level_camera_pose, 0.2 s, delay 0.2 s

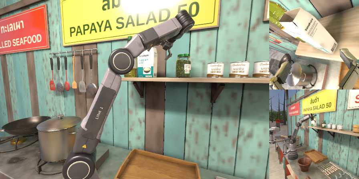R 117 -110 632, -33 45 83, 90 42 13, 92. Camera 630, 0 11 99, 100 0 0
R529472408467545583590542513092

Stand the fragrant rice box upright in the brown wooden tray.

R531467414466540585593503536092
